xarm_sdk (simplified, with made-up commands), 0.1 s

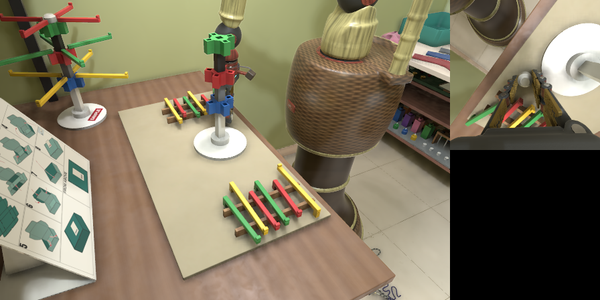R 438 -16 49, -1 0 -100, 60 80 -1, 33. Base. Camera 685 897 634, -20 -76 -62, -97 25 0
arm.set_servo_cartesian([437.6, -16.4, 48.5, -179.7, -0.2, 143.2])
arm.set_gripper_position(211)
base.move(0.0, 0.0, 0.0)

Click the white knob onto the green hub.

arm.set_servo_cartesian([438.5, -16.7, 57.9, -179.7, -0.2, 143.3])
arm.set_gripper_position(0)
base.move(0.1, 0.0, 0.0)
